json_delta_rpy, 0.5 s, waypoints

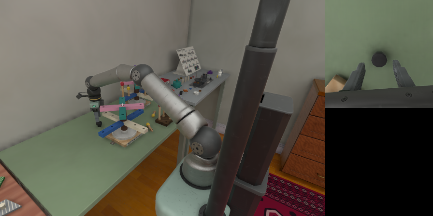R 719 -31 64, 0 0 -100, 71 -71 0, 52. Base. Camera -98 526 618, 48 -75 -46, -83 -55 4

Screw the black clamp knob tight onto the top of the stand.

{"arm": {"position": {"x": 0.0, "y": -0.1, "z": -40.2}}, "base": {"forward": 0.0, "left": 0.1, "turn_left": 0.0}}
